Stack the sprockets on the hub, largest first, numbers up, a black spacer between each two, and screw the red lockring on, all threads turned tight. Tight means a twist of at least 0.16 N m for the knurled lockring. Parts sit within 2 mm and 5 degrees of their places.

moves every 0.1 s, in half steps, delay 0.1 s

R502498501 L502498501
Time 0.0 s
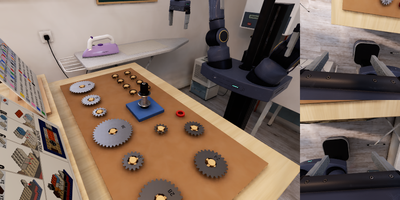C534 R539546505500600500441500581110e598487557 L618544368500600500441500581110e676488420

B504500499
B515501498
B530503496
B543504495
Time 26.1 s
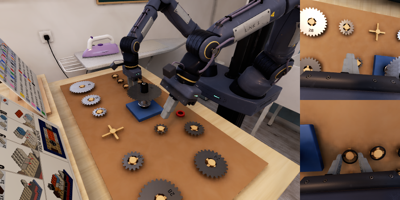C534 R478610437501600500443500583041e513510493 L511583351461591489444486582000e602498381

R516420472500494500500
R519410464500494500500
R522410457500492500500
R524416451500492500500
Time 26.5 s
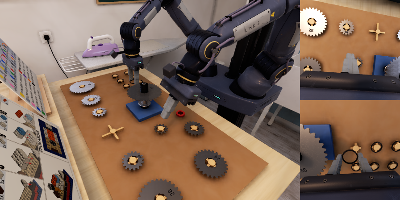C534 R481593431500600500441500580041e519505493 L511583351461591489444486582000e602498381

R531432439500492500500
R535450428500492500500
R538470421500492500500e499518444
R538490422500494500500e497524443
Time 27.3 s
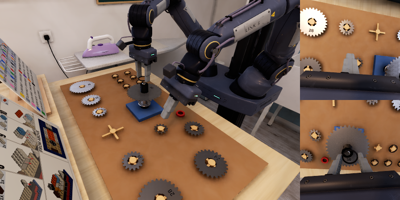C534 R493578404501600501433500574041e522508476 L511583350461591489444486582000e602498381

hold
hold
hold
R501500503
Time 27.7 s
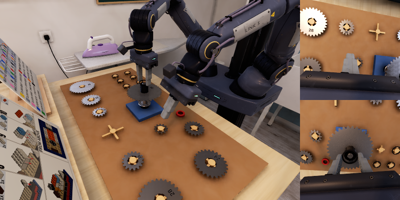C534 R494581403501600501432500574041e521508475 L511583350461591489444486582000e602498381

hold
R501504503499500502500
R501508503497500503500
R501508503
R501506503
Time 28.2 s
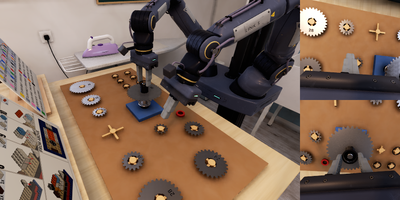C534 R494582403500600500432500574041e521508475 L511583350461591489444486582000e602498381

R501506503
R502506501
R502508501
R501508503
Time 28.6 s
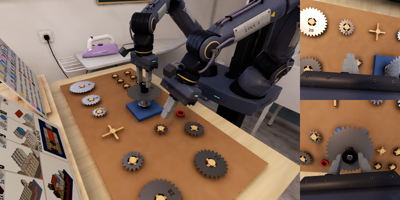C534 R494584403499600499432500574041e521508475 L511583350461591489444486582000e602498381

R503508503
R501508503
R501508503
R501508503
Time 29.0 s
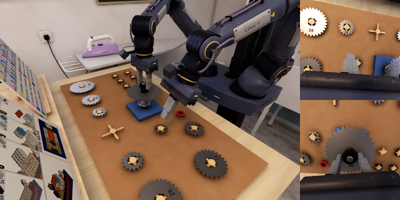C534 R494586403499600499432500574041e521509475 L511583350461591489444486582000e602498381

R501508503
R501508503
R501508503
R501508503
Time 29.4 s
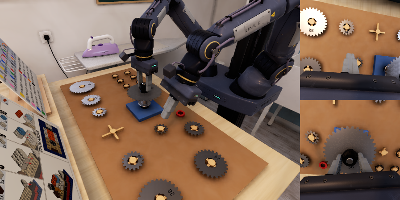C534 R494588403499600499432500574041e520509475 L511583350461591489444486582000e602498381

R501510503
R501510503
R501508503
R501508503
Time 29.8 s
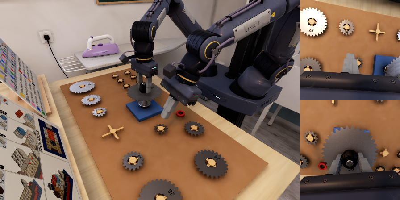C534 R494590403499600499432500574041e520510475 L511583350461591489444486582000e602498381

hold
hold
R501500503500500500510
hold
hold
